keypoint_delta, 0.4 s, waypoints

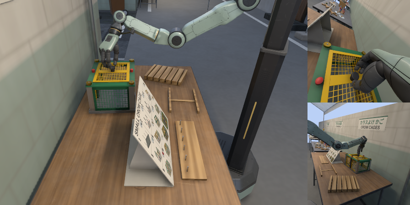R -227 514 1169, 1 100 -2, -49 -2 -87, 33, tips 19 28 148, 32 82 150, 8 80 149, -13 51 69. Base. Camera 737, 1 55 84, 100 -3 0

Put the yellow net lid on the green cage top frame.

R500414500513500524486499476t500488500i498514500m500515501r500498509 B500500500
